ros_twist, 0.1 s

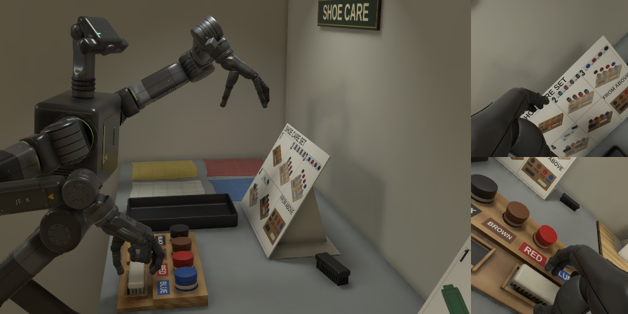R 247 -423 56, 0 0 -100, 98 18 0, 54, tips 15 12 124, 24 81 125, 6 82 126, -10 40 66, -21 39 59. L 479 12 354, 0 0 -100, -100 0 0, 96, tips 15 12 123, 21 -106 124, 4 -106 125, -13 -107 122, -28 -104 102. Base. Camera 491 -1529 602, -2 97 -25, 100 2 0

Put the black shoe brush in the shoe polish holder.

right_twist: {linear: {x: 0.036, y: 0.006, z: 0.143}, angular: {x: 0.00, y: 0.00, z: 0.00}}
right_gripper: {position: 0.054}
right_thumb: {thumb_x: 0.000, thumb_y: 0.000, thumb_z: 0.000}
right_index: {index_x: 0.000, index_y: 0.000, index_z: 0.000}
right_middle: {middle_x: 0.000, middle_y: 0.000, middle_z: 0.000}
right_ring: {ring_x: 0.000, ring_y: 0.000, ring_z: 0.000}
right_little: {little_x: 0.000, little_y: 0.000, little_z: 0.000}
left_twist: {linear: {x: -0.004, y: 0.001, z: 0.002}, angular: {x: 0.00, y: 0.00, z: 0.00}}
left_gripper: {position: 0.096}
left_thumb: {thumb_x: 0.000, thumb_y: 0.000, thumb_z: 0.000}
left_index: {index_x: 0.000, index_y: 0.000, index_z: 0.000}
left_middle: {middle_x: 0.000, middle_y: 0.000, middle_z: 0.000}
left_ring: {ring_x: 0.000, ring_y: 0.000, ring_z: 0.000}
left_little: {little_x: 0.000, little_y: 0.000, little_z: 0.000}
cmd_vel: {linear: {x: 0.000, y: 0.000}, angular: {z: 0.00}}
